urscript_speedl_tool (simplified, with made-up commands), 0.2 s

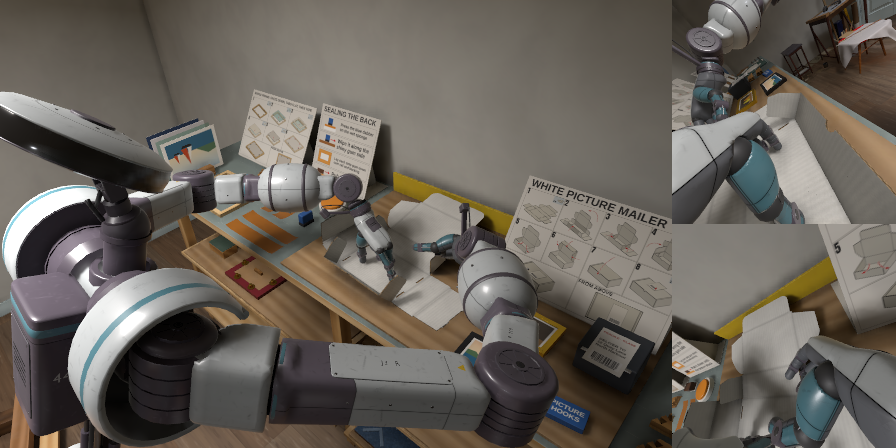R 181 831 1055, -76 41 50, 65 54 54, 43, tips 21 15 149, 22 103 150, 8 54 93. L 40 909 1078, 2 100 1, -67 0 75, 69, tips 20 3 153, 22 -119 154, 9 -54 93. Base. Camera 938, -5 57 82, 100 9 0

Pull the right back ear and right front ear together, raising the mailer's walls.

right: speedl(in_tool([-0.023, -0.101, 0.019, -0.07, 0.29, -0.15]), a=5)
right: rq_move(165)
right: set_thumb([0.000, 0.000, 0.000])
right: set_index([0.000, 0.000, 0.000])
right: set_middle([0.000, 0.000, 0.000])
left: speedl(in_tool([-0.001, -0.002, 0.001, 0.00, 0.00, 0.00]), a=5)
left: rq_move(115)
left: set_thumb([0.000, 0.000, 0.000])
left: set_index([-0.006, -0.001, -0.002])
left: set_middle([0.000, 0.000, 0.000])
set_base([0.000, 0.001, 0.00])
